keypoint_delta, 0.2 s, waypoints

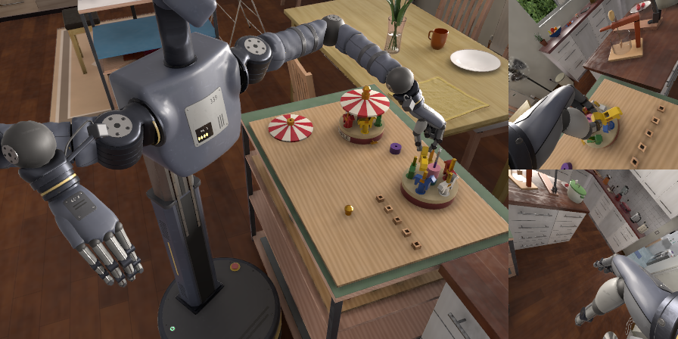R -271 574 440, 0 100 0, 76 0 -65, 96, tips 15 -12 123, 21 106 124, 4 106 125, -13 107 122, -28 104 102. L 460 799 954, -3 99 -14, -98 0 20, 5, tips 15 -33 124, 16 -60 125, 7 -45 63, -10 -42 56, -22 -42 51. Base. Camera 1903, -4 67 74, 100 5 0

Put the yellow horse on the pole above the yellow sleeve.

R500500500 L508486515511500496502500504t501488496i502512496m500500500r500501500l500500501 B500500500
